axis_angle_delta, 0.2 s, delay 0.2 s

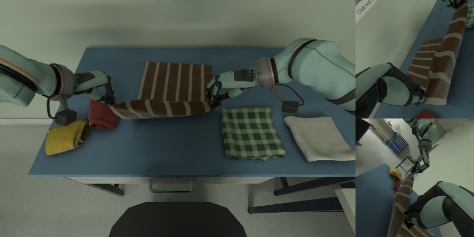R 425 -91 960, 4 36 -93, 11 92 37, 0, tips 10 36 104, 18 38 104, 2 43 106. L 419 176 964, 6 -3 -100, -86 50 -6, 0, tips 15 -36 105, 18 -44 106, 4 -35 102. Base. Head 0 48. Camera 166 0 1297, 52 0 -86, 0 -100 0

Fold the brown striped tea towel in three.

right position: -2.2 -0.2 -2.8; rotation: -0.66 0.12 0.74 3.6; thumb: 0.7 3.1 -1.8; index: -0.3 -1.8 -1.1; middle: 0.2 -1.2 -0.7
left position: -2.3 -0.1 -2.8; rotation: 0.48 0.88 0.04 7.2; thumb: 0.3 -3.4 -1.9; index: -0.3 2.6 -1.3; middle: 0.0 0.6 -0.4
base: 0.0 0.0 0.0
head: 0.0 -0.1
